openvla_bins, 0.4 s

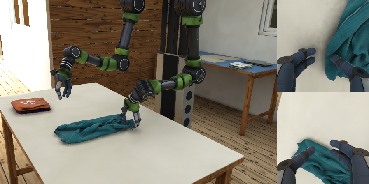R -405 19 1395, -10 97 24, 31 -20 93, 32, tips 0 -25 145, 12 24 147, -12 24 147. L -45 175 1388, -8 93 35, -82 -26 51, 32, tips 0 25 146, 12 -24 147, -12 -24 147. Base. Camera 609, 3 -95 -30

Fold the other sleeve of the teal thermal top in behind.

128 128 128 128 128 128 64 128 128 128 128 128 128 128 128 128 128 130 129 128 128 128 65 128 128 128 128 128 128 128 128 128 128 128 128
